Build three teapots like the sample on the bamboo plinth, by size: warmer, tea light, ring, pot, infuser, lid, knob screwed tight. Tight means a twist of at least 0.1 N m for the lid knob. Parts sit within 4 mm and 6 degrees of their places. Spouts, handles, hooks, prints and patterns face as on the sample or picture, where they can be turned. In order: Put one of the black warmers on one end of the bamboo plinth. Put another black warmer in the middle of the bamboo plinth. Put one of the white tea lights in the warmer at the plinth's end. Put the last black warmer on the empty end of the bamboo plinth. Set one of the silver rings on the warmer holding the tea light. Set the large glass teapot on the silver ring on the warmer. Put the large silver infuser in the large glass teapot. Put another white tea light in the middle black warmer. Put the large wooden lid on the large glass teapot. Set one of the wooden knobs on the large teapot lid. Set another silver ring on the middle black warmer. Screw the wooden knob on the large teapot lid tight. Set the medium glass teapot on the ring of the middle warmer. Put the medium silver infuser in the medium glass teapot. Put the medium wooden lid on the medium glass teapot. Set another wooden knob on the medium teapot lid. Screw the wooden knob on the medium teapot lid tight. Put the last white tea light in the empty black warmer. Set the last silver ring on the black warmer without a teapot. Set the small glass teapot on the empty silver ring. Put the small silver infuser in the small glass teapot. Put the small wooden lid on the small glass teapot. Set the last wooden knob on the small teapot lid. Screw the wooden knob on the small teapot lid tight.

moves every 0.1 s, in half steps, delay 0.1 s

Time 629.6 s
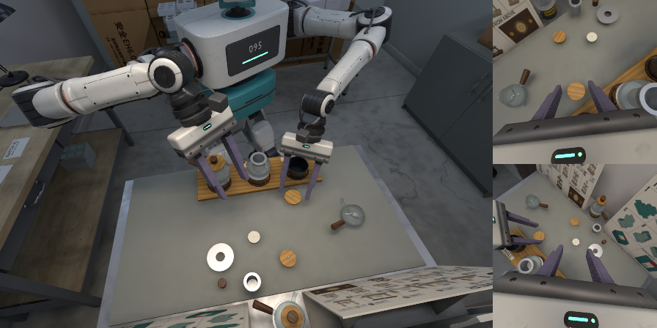C552 R488611320534588467431500428058e393570348 L528650337483588456406500535067e585572423

L500532500
L500522500
L500514500
L500508500
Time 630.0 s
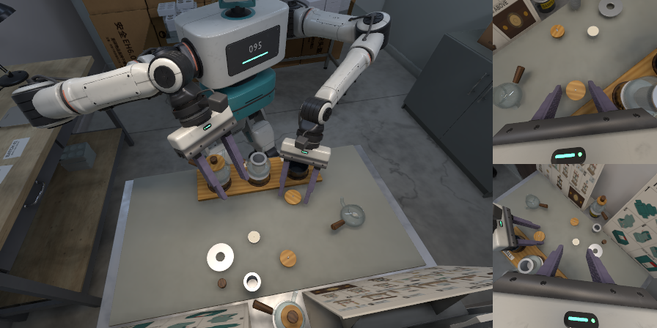C552 R488611320534588467431500428058e393570348 L528656337483588456406500535067e585575422

L500504500
hold
hold
L500500500500500500481
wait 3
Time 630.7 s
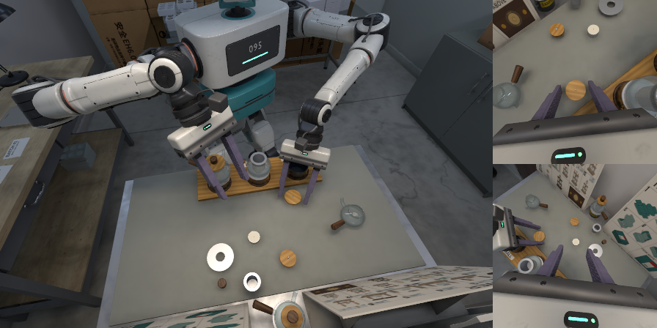C552 R488611320534588467431500428058e393570348 L528656337483588456406500535067e585575422

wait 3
L500500500500500500497
L500500500500500500497
L500500500500500500497
hold
R499498491502500501479 L500488500
R495494477505502504500 L500470500500502500500
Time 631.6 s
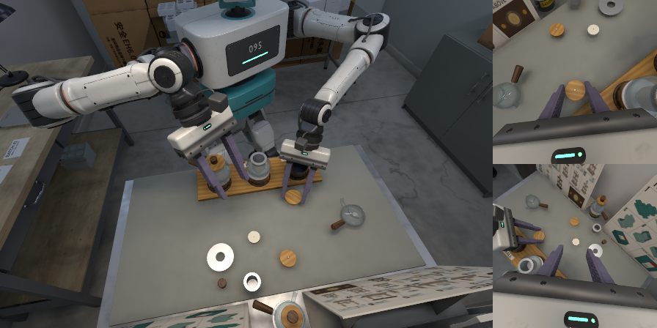C552 R488611320534588467431500428058e393570348 L528657337483588456406500535050e585575422

R488500454508504509500 L500446500500504500500
R482514427511504512500 L499424504500506500500
R481530411514504515500 L494410506500508500500
R479538406516506516500 L488406511500508500500
